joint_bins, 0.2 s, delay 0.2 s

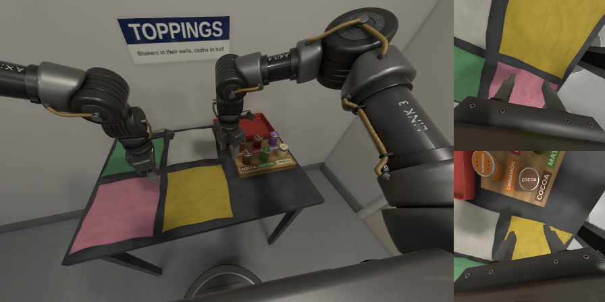R joints 113 9 -113 94 -69 21 50, 530 -81 148, 0 0 -100, -83 -56 0, 56. L joints 122 23 -121 119 -61 17 105, 464 181 148, 0 0 -100, -97 -22 0, 54. Torso joints 671. Base. Head -9 46. Camera 130 -12 569, 69 -10 -72, -15 -99 0

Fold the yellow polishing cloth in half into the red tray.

122 127 134 140 126 118 168 121 122 127 127 131 130 120 124 118 128 128 128 128 128 128
